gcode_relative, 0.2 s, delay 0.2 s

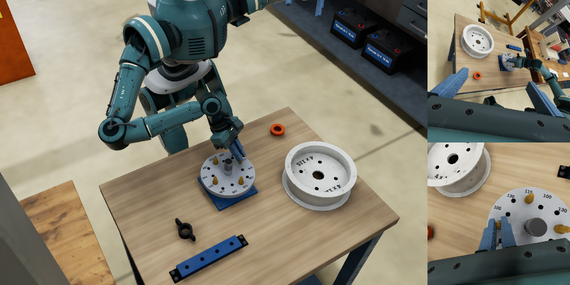R 465 -167 112, 53 16 -83, 30 -95 0, 10. L 326 237 428, 49 -64 -59, -49 -76 43, 110. Base. Camera 1050 -805 1137, -50 44 -75, 66 75 0

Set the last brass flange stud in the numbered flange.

T1 G91 G1 X-0.1 Y0.2 Z-6.1 A0.0 B0.0 C0.0 S0.4
